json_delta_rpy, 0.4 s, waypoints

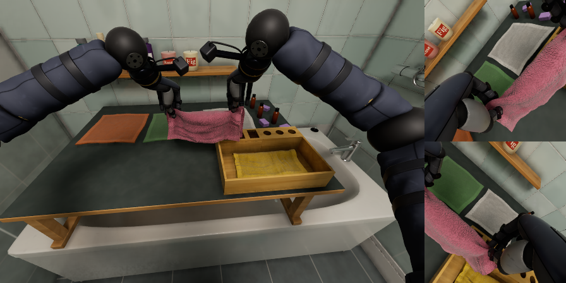R 570 -91 238, 0 0 -100, 99 10 0, 0, tips 16 46 121, 19 62 126, 5 59 125, -12 54 122, -28 55 109. L 589 96 212, 0 1 -100, -95 32 1, 0, tips 17 -46 121, 20 -62 126, 4 -59 124, -12 -54 122, -27 -56 109. Base. Head -3 39. Camera 136 -4 465, 78 -4 -63, -5 -100 0

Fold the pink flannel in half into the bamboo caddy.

{"right": {"position": {"x": -17.3, "y": -47.1, "z": -2.7}, "rotation": {"roll": 0.0, "pitch": 0.2, "yaw": 2.5}, "thumb": {"thumb_x": 3.4, "thumb_y": 21.2, "thumb_z": -11.3}, "index": {"index_x": 0.1, "index_y": -20.4, "index_z": -8.0}, "middle": {"middle_x": -0.1, "middle_y": -8.0, "middle_z": -3.7}, "ring": {"ring_x": 0.0, "ring_y": -0.1, "ring_z": 0.0}, "little": {"little_x": 0.3, "little_y": 0.6, "little_z": 0.0}}, "left": {"position": {"x": -25.6, "y": -47.3, "z": -0.3}, "rotation": {"roll": 0.0, "pitch": 0.0, "yaw": 2.8}, "thumb": {"thumb_x": 2.2, "thumb_y": -20.4, "thumb_z": -10.5}, "index": {"index_x": -0.5, "index_y": 20.2, "index_z": -7.9}, "middle": {"middle_x": 0.6, "middle_y": 7.4, "middle_z": -3.3}, "ring": {"ring_x": 0.0, "ring_y": 0.1, "ring_z": 0.0}, "little": {"little_x": 0.1, "little_y": 0.0, "little_z": 0.0}}, "head": {"pan": 0.1, "tilt": 0.0}}
